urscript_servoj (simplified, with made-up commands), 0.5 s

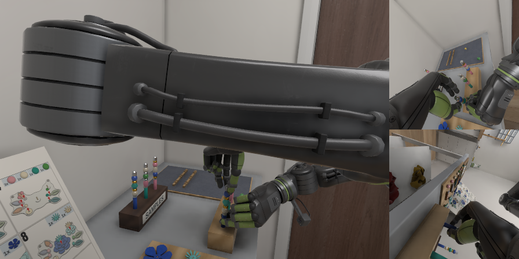R joints 70 -2 -103 68 -14 24 6, 428 278 71, 46 81 -37, -87 50 1, 0, tips 17 37 125, 17 57 126, 7 45 63, -10 43 56, -22 42 51. L joints 108 72 -113 131 55 -67 71, 429 280 157, -1 1 -100, -100 -7 1, 20, tips 15 -30 124, 24 -64 125, 6 -65 125, -10 -40 66, -21 -40 59. Torso joints 470. Base. Camera -65 479 404, 95 -22 -21, -22 -97 3
right: servoj([1.2248, -0.0342, -1.8022, 1.1800, -0.2524, 0.4151, 0.1061])
right: rq_move(255)
right: set_thumb([0.017, 0.037, 0.125])
right: set_index([0.017, 0.057, 0.126])
right: set_middle([0.007, 0.045, 0.063])
right: set_ring([-0.010, 0.043, 0.056])
right: set_little([-0.022, 0.042, 0.051])
left: servoj([1.8860, 1.2644, -1.9770, 2.2846, 0.9649, -1.1762, 1.2391])
left: rq_move(202)
left: set_thumb([0.015, -0.030, 0.124])
left: set_index([0.024, -0.064, 0.125])
left: set_middle([0.006, -0.065, 0.125])
left: set_ring([-0.010, -0.040, 0.066])
left: set_little([-0.021, -0.040, 0.059])
set_torso([0.470])
set_base([0.000, 0.000, 0.0000])

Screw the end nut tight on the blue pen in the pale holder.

right: servoj([1.2178, -0.0353, -1.8026, 1.1767, -0.2542, 0.4160, 0.1021])
right: set_thumb([0.020, 0.052, 0.120])
right: set_index([0.019, 0.043, 0.121])
right: set_middle([0.007, 0.044, 0.064])
right: set_ring([-0.011, 0.042, 0.056])
right: set_little([-0.021, 0.041, 0.052])
left: servoj([1.7942, 0.8721, -1.8989, 2.1217, 1.1562, -1.8318, 2.3294])
left: set_index([0.024, -0.065, 0.125])
left: set_ring([-0.010, -0.041, 0.065])
set_torso([0.472])
